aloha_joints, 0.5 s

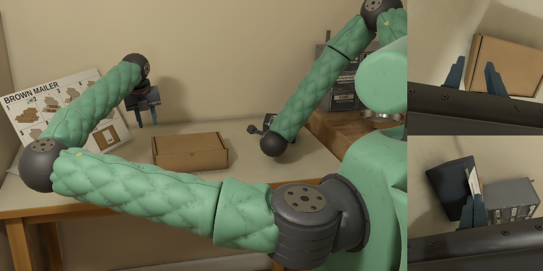R joints 128 12 -147 120 45 -100 58, 785 -174 78, 79 -61 -9, 7 -6 100, 0. L joints 100 52 -87 96 96 -83 30, 856 290 151, 22 -20 -96, -26 -96 14, 36. Torso joints 450. Camera -534 713 698, 84 -38 -38, -42 -91 -2
[1.747, 0.909, -1.519, 1.673, 1.678, -1.446, 0.529, 0.33, 2.227, 0.216, -2.560, 2.098, 0.787, -1.744, 1.007, 0.00, 0.450]

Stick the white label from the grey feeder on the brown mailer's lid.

[1.747, 0.911, -1.517, 1.672, 1.682, -1.447, 0.527, 0.33, 2.292, 0.218, -2.401, 2.117, 0.830, -1.764, 0.876, 0.00, 0.449]
